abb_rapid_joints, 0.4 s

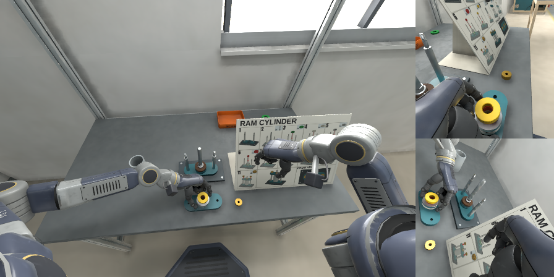R joints 87 52 -72 129 76 -89 -14, 347 -222 192, 0 0 -100, 71 71 0, 37, tips 15 11 124, 15 83 126, 6 43 74, -10 40 66, -21 39 60. L joints 48 65 -118 101 97 -31 -5, 322 -6 34, -44 -32 -84, -58 81 0, 36, tips 14 -11 125, 14 -81 126, 6 -44 64, -10 -43 57, -22 -41 52. Torso joints 590. Base. Head -5 50. Camera 109 -7 647, 64 -5 -77, -9 -100 0
T_ROB_R: MoveAbsJ [87.1,51.7,-72.0,129.4,76.3,-89.5,-13.7], vmax, fine, tool0;
T_ROB_R: g_MoveTo 37.3;
T_ROB_R: Set_thumb [15.0,10.7,124.4];
T_ROB_R: Set_index [14.9,82.7,125.6];
T_ROB_R: Set_middle [6.2,43.4,74.4];
T_ROB_R: Set_ring [-9.7,40.5,66.3];
T_ROB_R: Set_little [-21.3,39.1,59.6];
T_ROB_L: MoveAbsJ [48.1,64.8,-118.3,101.0,96.8,-30.5,-5.1], vmax, fine, tool0;
T_ROB_L: g_MoveTo 36.2;
T_ROB_L: Set_thumb [13.9,-11.3,124.6];
T_ROB_L: Set_index [14.4,-80.6,125.8];
T_ROB_L: Set_middle [6.3,-44.4,64.0];
T_ROB_L: Set_ring [-10.1,-42.6,56.6];
T_ROB_L: Set_little [-22.0,-41.1,51.8];
Set_torso [589.9];
Set_base [0.0,0.0,0.0];
Set_head [-4.9,49.9];

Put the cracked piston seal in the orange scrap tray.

T_ROB_R: g_MoveTo 37.8;
T_ROB_R: Set_thumb [15.1,10.8,124.4];
T_ROB_R: Set_middle [6.2,43.4,74.7];
T_ROB_R: Set_ring [-9.7,40.6,66.3];
T_ROB_R: Set_little [-21.1,39.4,60.0];
T_ROB_L: MoveAbsJ [48.0,65.0,-118.2,101.2,96.7,-30.6,-4.8], vmax, fine, tool0;
T_ROB_L: g_MoveTo 38.6;
T_ROB_L: Set_thumb [14.9,-9.9,124.6];
T_ROB_L: Set_index [14.5,-83.2,125.8];
T_ROB_L: Set_middle [6.3,-43.8,73.0];
T_ROB_L: Set_ring [-10.1,-40.6,63.6];
T_ROB_L: Set_little [-22.0,-40.0,57.6];
Set_base [-0.1,0.0,0.0];
